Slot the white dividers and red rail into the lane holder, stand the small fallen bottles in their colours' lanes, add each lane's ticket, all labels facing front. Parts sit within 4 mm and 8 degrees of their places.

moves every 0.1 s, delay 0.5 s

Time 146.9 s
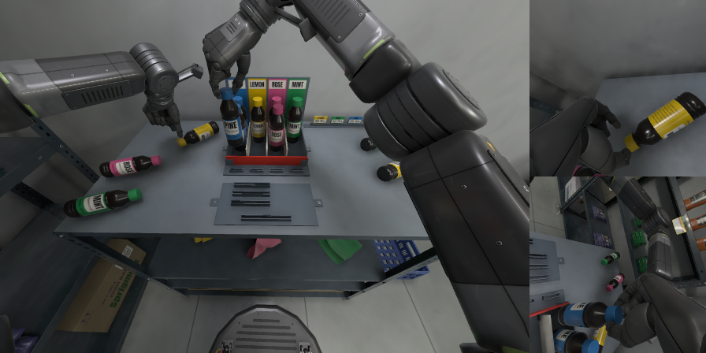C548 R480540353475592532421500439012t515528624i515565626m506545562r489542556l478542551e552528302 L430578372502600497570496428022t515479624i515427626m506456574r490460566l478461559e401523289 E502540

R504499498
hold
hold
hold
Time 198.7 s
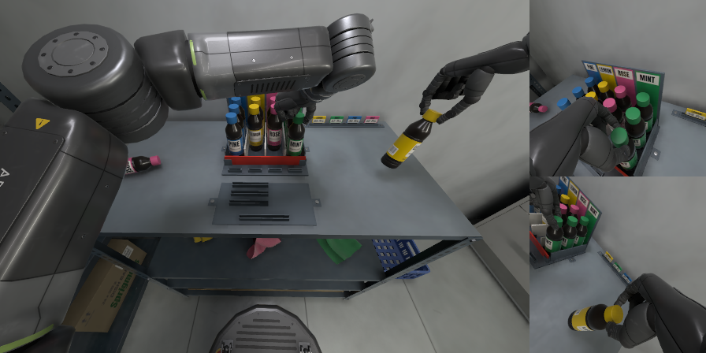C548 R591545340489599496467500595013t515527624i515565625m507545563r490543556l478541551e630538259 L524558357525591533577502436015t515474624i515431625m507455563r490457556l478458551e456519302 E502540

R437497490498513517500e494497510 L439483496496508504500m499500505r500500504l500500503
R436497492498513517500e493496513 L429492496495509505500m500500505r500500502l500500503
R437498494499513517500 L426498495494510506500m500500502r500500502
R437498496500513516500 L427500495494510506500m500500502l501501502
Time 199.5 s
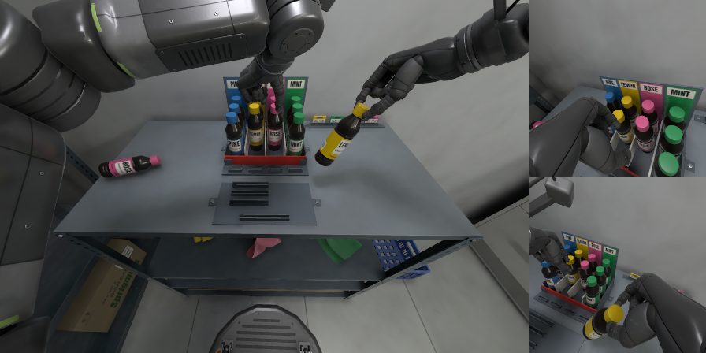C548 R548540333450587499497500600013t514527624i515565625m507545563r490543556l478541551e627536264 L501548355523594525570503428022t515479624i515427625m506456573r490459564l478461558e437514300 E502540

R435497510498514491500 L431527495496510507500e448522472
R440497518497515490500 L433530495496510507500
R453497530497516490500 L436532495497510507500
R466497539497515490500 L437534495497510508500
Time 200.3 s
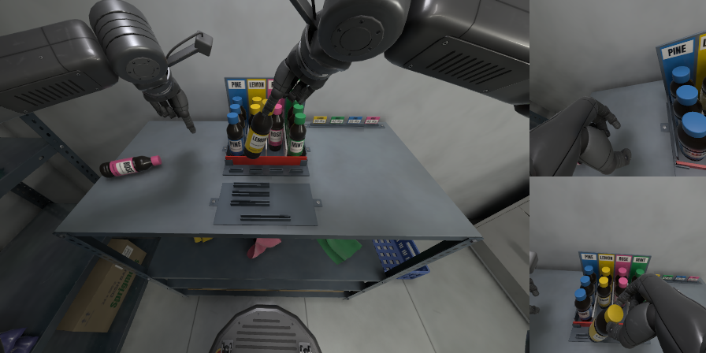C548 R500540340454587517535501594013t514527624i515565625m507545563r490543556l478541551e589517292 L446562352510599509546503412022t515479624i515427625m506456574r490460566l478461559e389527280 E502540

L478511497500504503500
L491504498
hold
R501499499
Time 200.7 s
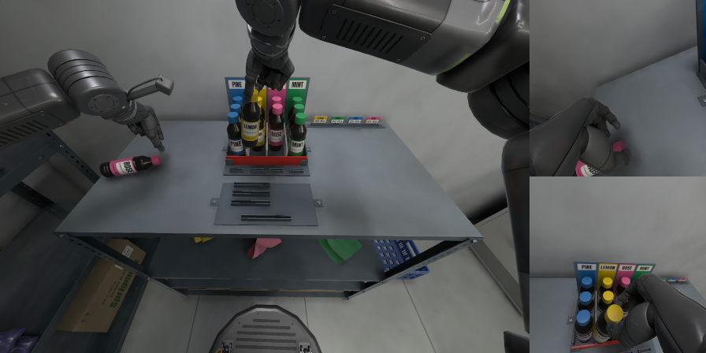C548 R495540353463591519546500589013t514527624i515565625m507545563r490543556l478541551e575514295 L426574350502600504536503407022t515479624i515427625m506456574r490460566l478461559e379535270 E502540

hold
hold
hold
R502499498 L503498499
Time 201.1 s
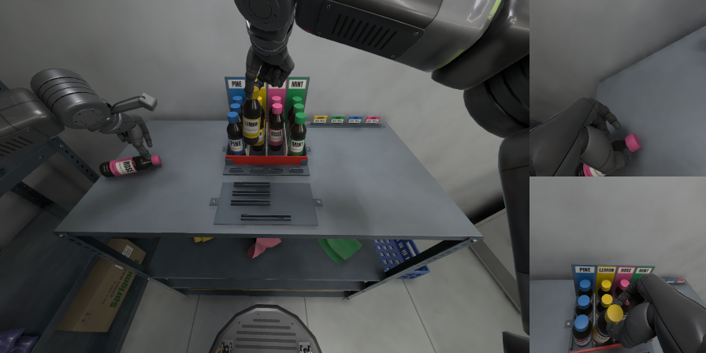C548 R495540354464591519547500588013t514527624i515565625m507545563r490543556l478541551e574514296 L417579349499600504531504405022t515479624i515427625m506456574r490460566l478461559e374539263 E502540

L504498499
R503499499
hold
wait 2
R501498499499501499500 L501505499t500501500i500499500
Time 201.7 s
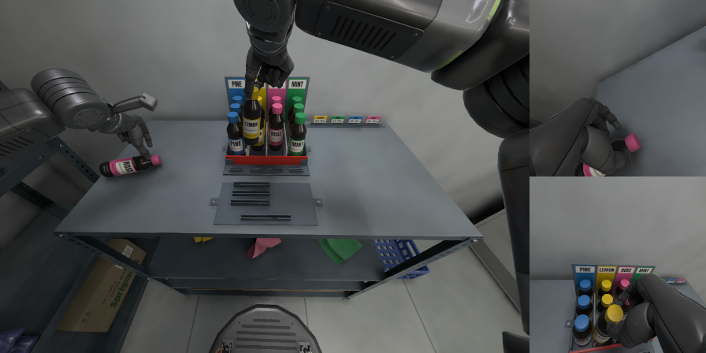C548 R495540354464591519547500588013t514527624i515565625m507545563r490543556l478541551e574514296 L418578349499600504531504405022t515479624i515427625m506456574r490460566l478461559e374539264 E502540

R501499499499501497500 L501512499e500499501
R501499500497502494500 L501519499499500500500e500502500
R502500500497502492500 L500520499
R502503501497502492500 L501517499
R502508502498501494500 L501513498
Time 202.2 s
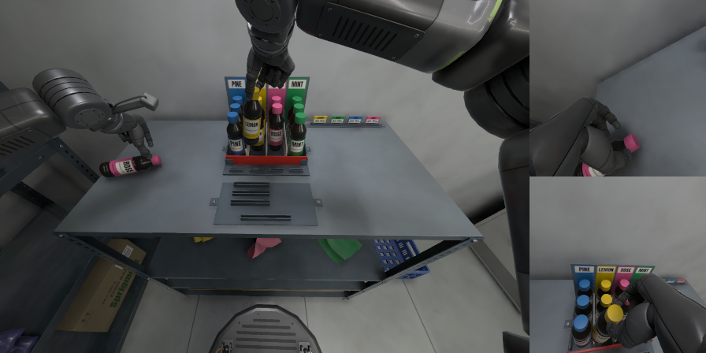C548 R496540354464591519547500588013t514527624i515565625m507545563r490543556l478541551e574514296 L418578349499600504531504405022t515479624i515427625m506456574r490460566l478461559e374539264 E502540

R502510502498501496500
R502510502t504517495 L501502499
R501506500500500500500
hold
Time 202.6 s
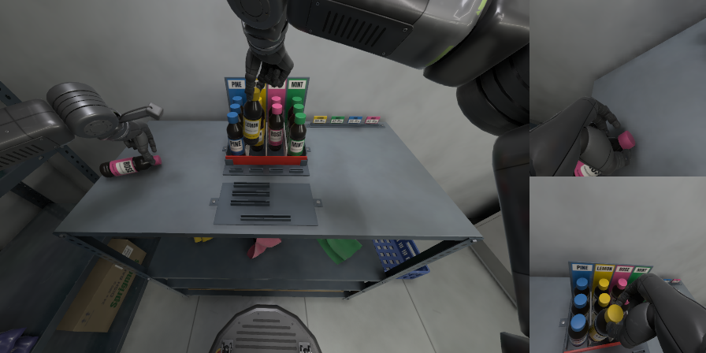C548 R496541354472595516549499587013t514527624i515565625m507545563r490543556l478541551e569512296 L418586350499600503531503405023t515480624i515426626m506456574r490460566l478461559e374541264 E502540

L501498499
Rt501516495
hold
R500499499 Lt500495500i500505500
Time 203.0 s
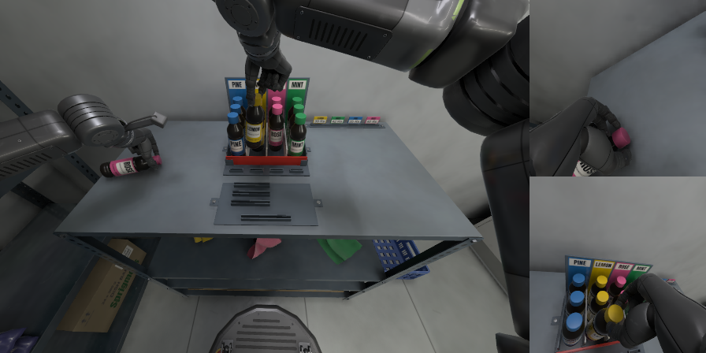C548 R496545355477596515550499587012t515528624i515565625m507545563r490543556l478541551e568514297 L418589349499600503531503405023t515480624i515426626m506456574r490460566l478461559e374541264 E502540

R500494499 L501499499
R500490499 L501500499t500495500i500505500
R501486499 Lt500496500i500506500
R502487498 Lt500496500i500506500
Lt500499500i500506500
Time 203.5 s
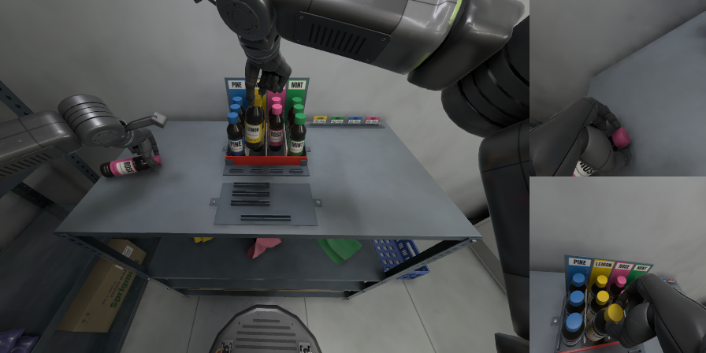C548 R496545356476596515550499587012t516528624i515565625m507545563r490543556l478541551e568514297 L418589350499600503531503405023t515480624i515426626m506456574r490460566l478461559e374541264 E502540

Rt500516496 L501498499t500497499i500505499
Lt501490498i501510497m500500497r500499498l501500498
Lt501482495i502515494r500500497
Lt502482495i503516495m500500497l501499497
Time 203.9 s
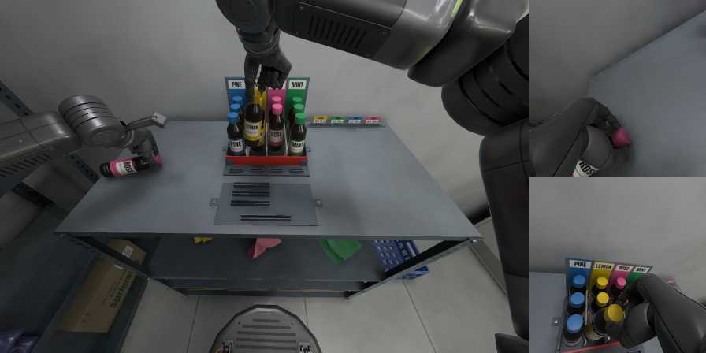C548 R496542356477596515549499587012t516528624i515565625m507545563r490543556l478541551e567512296 L418589349499600503531503405014t515474624i515433626m506456574r490460566l478461559e374541264 E502540

Lt502481495i503517495m500500497r500500497
Lm500500497r500500497l501500498
Lt501482495m500500497r500500497l500500498
Lm500500497r500500497l500500498
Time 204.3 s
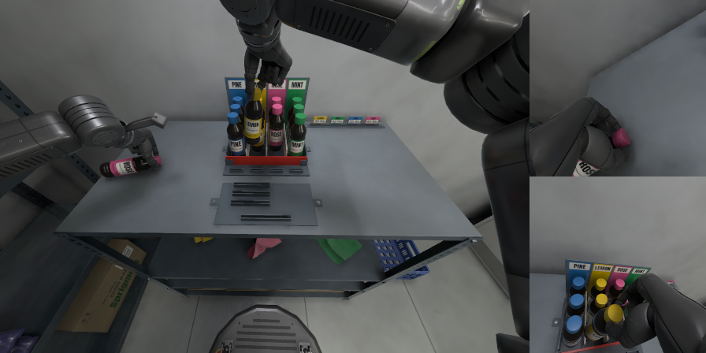C548 R496541355476596515549499587013t515527624i515565625m507545563r490543556l478541551e567512296 L418589350499600503531503405013t515474624i515435626m506456573r490460565l479461558e374541264 E502540

hold
Lm500500497r500499497l500499498
hold
Lt502482495m500500497l500499498
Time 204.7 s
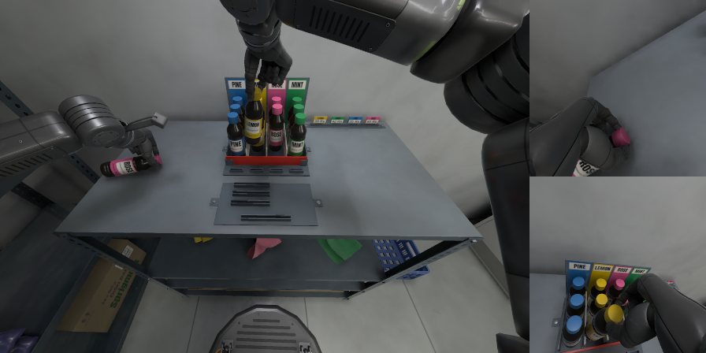C548 R496541355476596515549499587013t515527624i515565625m507545563r490543556l478541551e567512296 L418589350499600503531503405012t515473624i516435626m506456569r490460561l479460556e374541264 E502540

hold
Lm500499498r499499499l500499499
hold
L501497499
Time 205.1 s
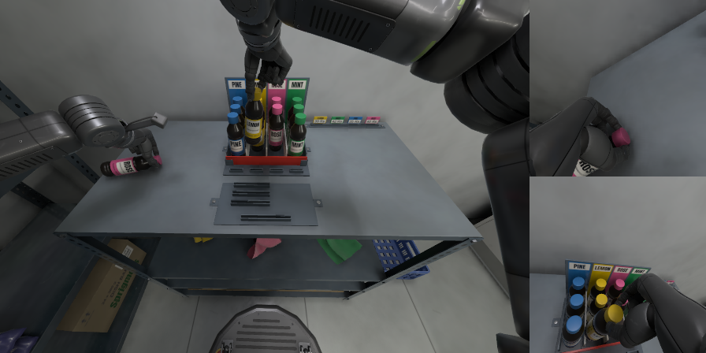C548 R496541355476596515549499587013t515527624i515565625m507545563r490543556l478541551e567512296 L418589350499600503531503405012t515473624i516435626m506456566r491459558l479460553e374541264 E502540

R501498498499500498500 L500492499r500499499l500500499
R501498498498499496500 L499484498
R500498498497499494500 L496473498499500500500
R500499498496499492500 L494464497
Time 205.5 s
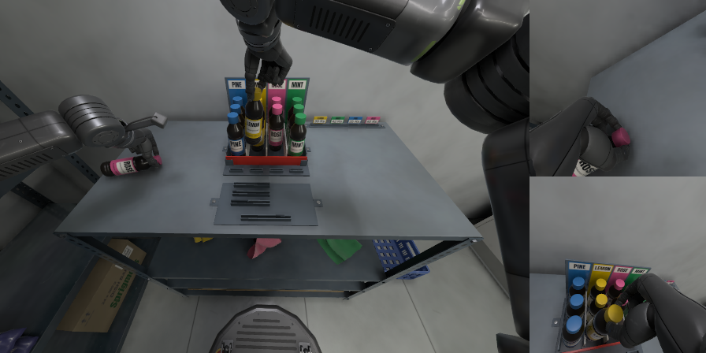C548 R496541355476596515549499587013t515527624i515565625m507545563r490543556l478541551e567512296 L418589350499600503531503405012t515473624i516435626m506455564r490459557l478459552e374541264 E502540

R500503499496499492500 L490457496498500500500
R500507500497499494500 L486455494
R501510501 L482456492498500500500e498489491
R502510501e498502501 L479458491e496490490
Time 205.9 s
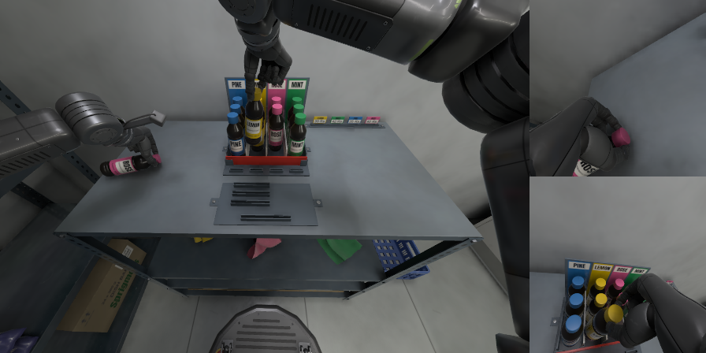C548 R496541355479597513549499587013t515527624i515565625m507545563r490543556l478541551e565512296 L418586349499600503531503405012t515473624i516435626m506455563r490458556l478458551e374540264 E502540

R502506500500500500500 L477463491e496493488
L477469491500500500500
L481479492
L486486494
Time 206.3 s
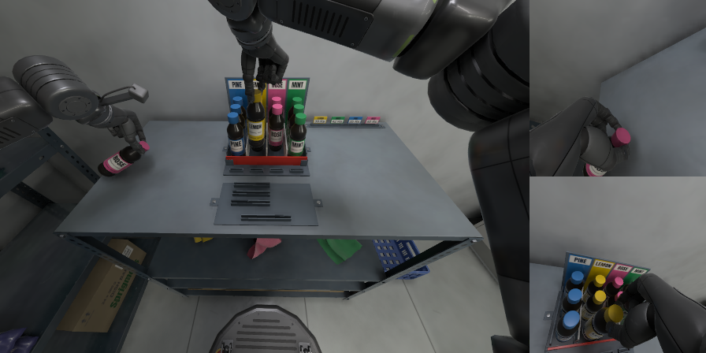C548 R496543355488599508548499588013t515527624i515565625m507545563r490543556l478541551e561512296 L413571348500600501531501405012t515473624i516435626m506455563r490458556l478458551e374537261 E502540

L493492496
hold
hold
hold
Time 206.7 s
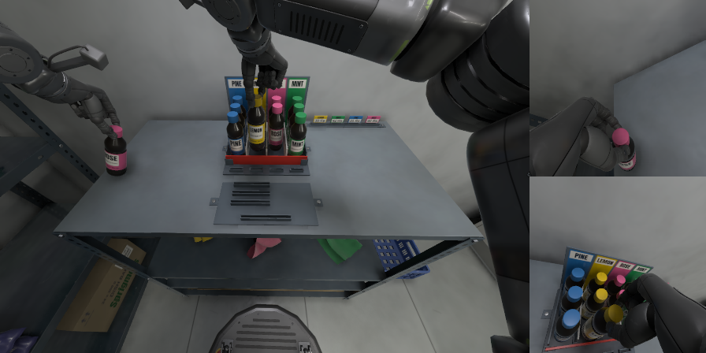C548 R497545355489599508548499588013t515527624i515565625m507545563r490543556l478541551e561512296 L404558345500600500531500405012t515473624i516435626m506455563r490458556l478458551e372534257 E502540

hold
R501504499
R501510499500501500500
R501518500
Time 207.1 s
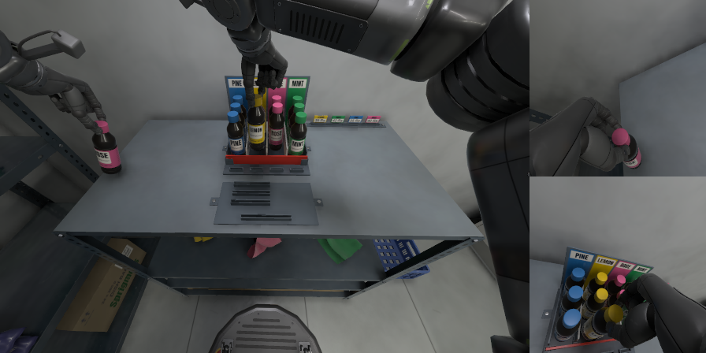C548 R497545355489599508548499588013t515527624i515565625m507545563r490543556l478541551e562512296 L401556344500600500531500405012t515473624i516435626m506455563r490458556l478458551e372535256 E502540

R501521501 L501498499
R502520501
R502515500501500500500
R501508499
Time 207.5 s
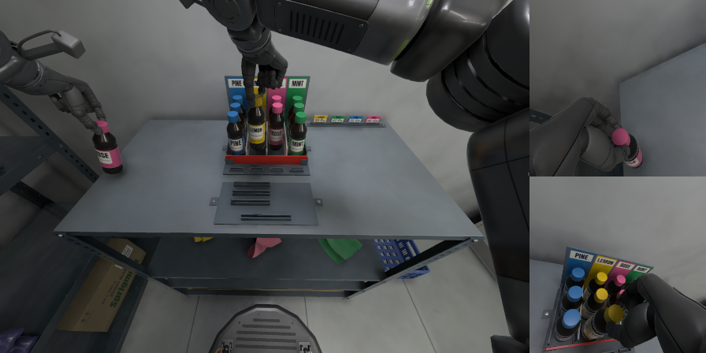C548 R497546356489599508548499588013t515527624i515565625m507545563r490543556l478541551e562512297 L401556344500600500531500405012t515473624i516435626m506455563r490458556l478458551e372535256 E502540

hold
hold
hold
hold
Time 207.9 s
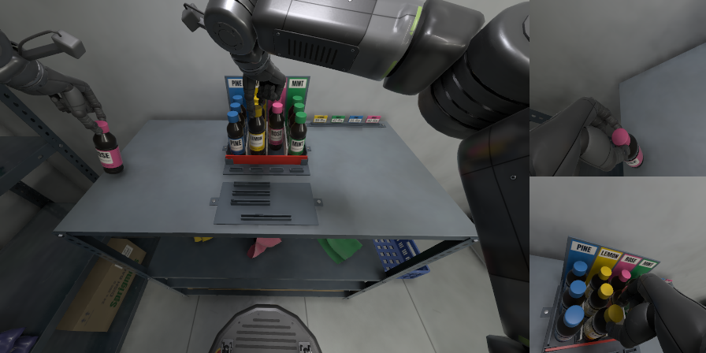C548 R497554356489599508548499587013t515527624i515565625m507545563r490543556l478541551e563516298 L401556344500600500531500405012t515473624i516435626m506455563r490458556l478458551e372535256 E502540

R502499499
R502500500
R501503500
R501505500
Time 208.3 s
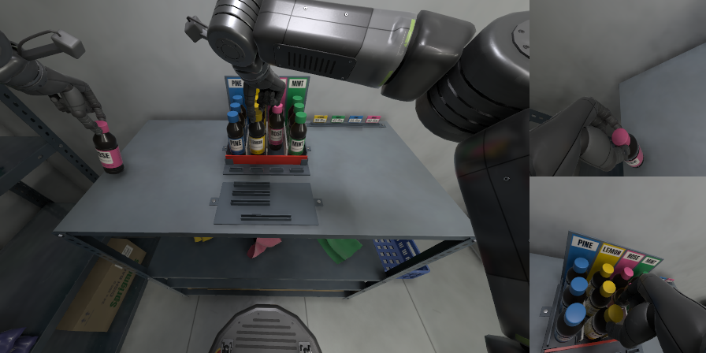C548 R497556356489599508548498587013t515527624i515565625m507545563r490543556l478541551e563517298 L401556344500600500531500405012t515473624i516435626m506455563r490458556l478458551e372535256 E502540

R501504499
R501501499
hold
R501501499
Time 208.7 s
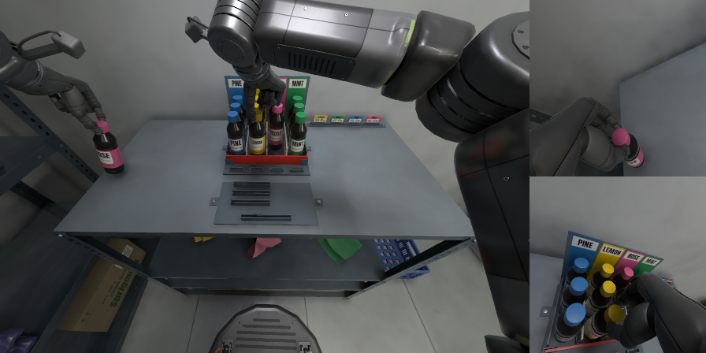C548 R497556357489599508548498587013t515527624i515565625m507545563r490543556l478541551e563517299 L401556344500600500531500405012t515473624i516435626m506455563r490458556l478458551e372535256 E502540

R501501499499500500500
Lt503482495r500499500
hold
hold
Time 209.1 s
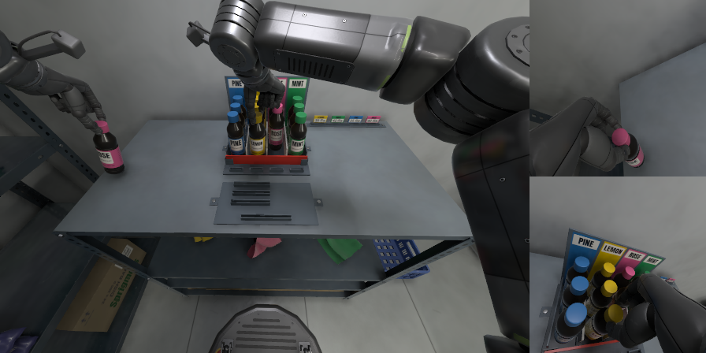C548 R497557357489599509548498587013t515527624i515565625m507545563r490543556l478541551e563518299 L401556344500600500531500405012t515473624i516435626m506455563r490458556l478458551e372535256 E502540

R502502498t500509498i501492498
Rt501500500i500499500 L502496499
Rt500499500i500501500 L503489499
R501502499t500498500i500501500 L506480498
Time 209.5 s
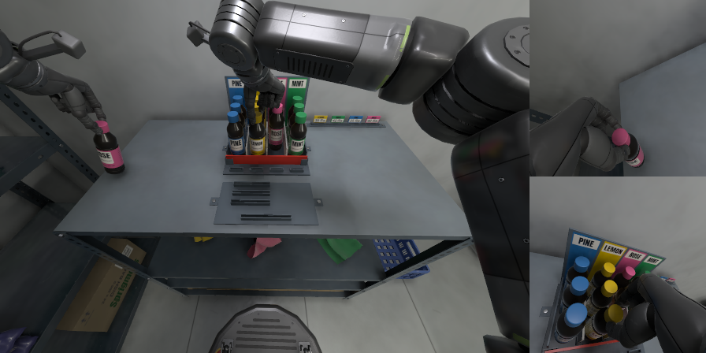C548 R496557357489599508548499587013t515527624i515565625m507545563r490543556l478541551e563518299 L401556344500600500531500405012t516473624i516435626m506455563r490457556l478458551e372535256 E502540

Rt499498500i500502500 L514470496501499499500
R501497499t500497500i500503500 L524465493501498498500
R501486498t500496500i500504500 L538469490501497497500
R503474496t500497500m500500501e497486494 L548477488501496496500e512482514
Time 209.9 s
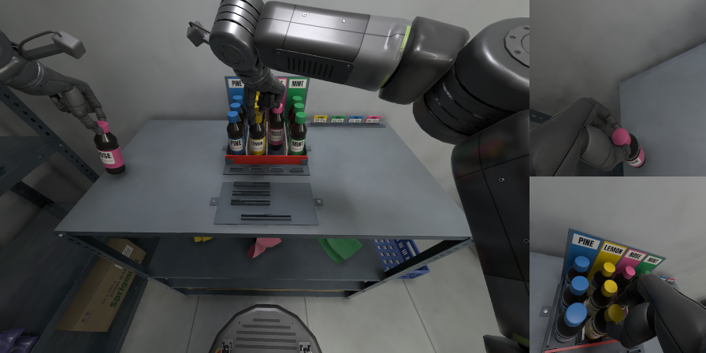C548 R497557357489599508548498587013t515527624i515566625m507545563r490543556l478541551e563518299 L401556344500600500531500405012t517473624i516435626m506455563r490457556l478458551e372535256 E502540

R511462488501499500500i500502500m500499505r500499502l501498503e508480490 L555486486502495495500e513482514
R522456478502497501500m500500506r500498506l501498505e524477486 L557491486502495495500e514483515
R533455466503495502500i500501500m500500506r500498504l500499504 L559495485502495495500e517483518
R541457459503494502500m500500506r500498506l500499502 L561495486502495495500
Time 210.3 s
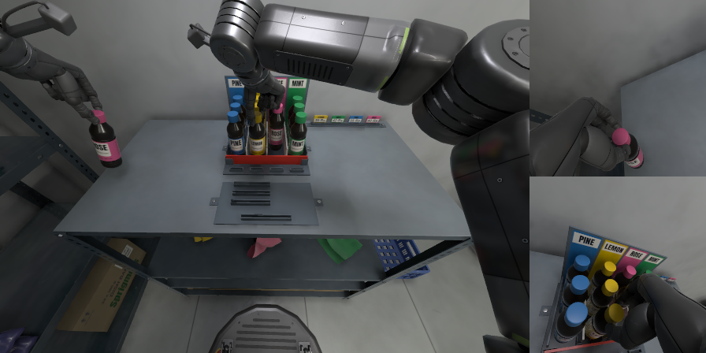C548 R497558357489599508548499587017t515524624i515568625m507545563r490543556l478541551e563518299 L406547343501600501532500405012t517473624i516435626m506455563r490457556l478458551e374531259 E502540

R545459456503493502500m500500502r500499505l500500502 L560495488502495495500
R546462458502493502500m499500502 L560496490502495495500t500482495i502518494
R550475475503491502500m499500502 L559497492502495495500e529481524
R554491496504489502500r500500501l500500502 L560497493502495495500e533480524
